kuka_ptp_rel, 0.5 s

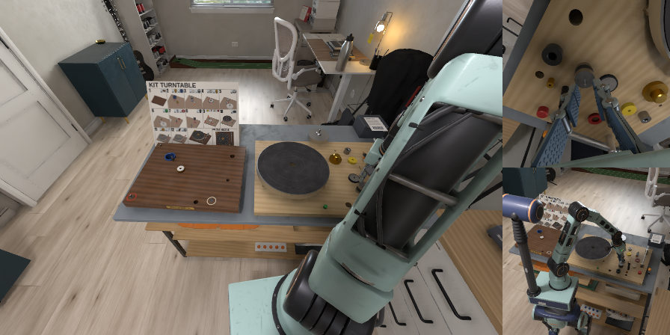R joints 43 21 -4 117 3 27 -2, 369 -358 97, 18 -19 -96, 73 69 0, 24. Torso joints 355. Base. Camera -2 124 640, 66 -9 -74, -14 -99 0

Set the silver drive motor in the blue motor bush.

PTP_REL {A1 0.08, A2 1.29, A3 0.13, A4 0.35, A5 0.21, A6 -1.63, A7 -0.15}
